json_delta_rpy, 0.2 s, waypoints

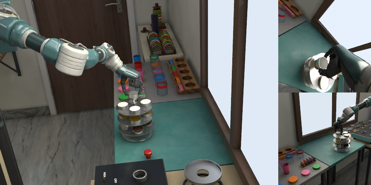R 538 -212 995, -3 -15 -99, 96 -27 1, 29, tips 15 16 124, 15 75 125, 6 45 63, -10 42 56, -22 42 51. Base. Camera 125 -1631 1745, 26 85 -46, 94 -34 -9

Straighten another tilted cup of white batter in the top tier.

{"arm": {"position": {"x": -2.5, "y": -0.2, "z": -4.7}, "rotation": {"roll": 0.0, "pitch": 0.4, "yaw": 0.0}, "grip": 0.14, "thumb": {"thumb_x": 1.5, "thumb_y": 12.6, "thumb_z": -1.8}, "index": {"index_x": 1.1, "index_y": -11.7, "index_z": -1.9}, "middle": {"middle_x": 0.0, "middle_y": 0.1, "middle_z": 0.0}, "ring": {"ring_x": -0.1, "ring_y": -0.5, "ring_z": 0.5}, "little": {"little_x": 0.6, "little_y": -0.8, "little_z": 0.6}}, "base": {"forward": -0.1, "left": 0.0, "turn_left": 0.0}}
